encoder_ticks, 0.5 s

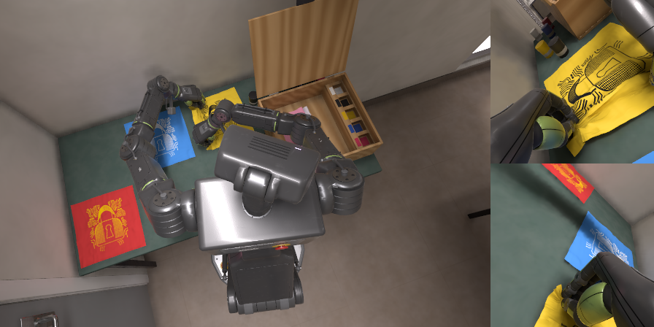R joints 54 0 -80 70 76 -56 -44, 395 161 14, 2 0 -100, -22 98 -1, 0, tips 16 34 123, 21 45 124, 5 42 123, -13 47 121, -28 49 110. L joints 56 28 -59 49 95 -66 -75, 572 190 14, 0 0 -100, -19 98 0, 0, tips 15 -61 117, 21 -65 124, 4 -57 123, -12 -61 122, -28 -62 109. Torso joints 469. Base. Camera -116 24 1194, 32 -1 -95, -12 -99 -3
2662,2051,1143,2841,2915,1407,1550,0,16,34,123,21,45,124,5,42,123,-13,47,121,-28,49,110,2680,2366,1382,2601,3132,1293,1191,0,15,-61,117,21,-65,124,4,-57,123,-12,-61,122,-28,-62,109,469,0,0,2048

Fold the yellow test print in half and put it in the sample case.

2681,2073,1158,2890,2924,1379,1579,0,19,64,109,18,28,115,5,37,120,-13,47,122,-28,49,109,2696,2386,1380,2648,3120,1271,1241,0,19,-75,108,20,-50,119,5,-54,121,-12,-61,122,-28,-62,109,469,0,0,2048
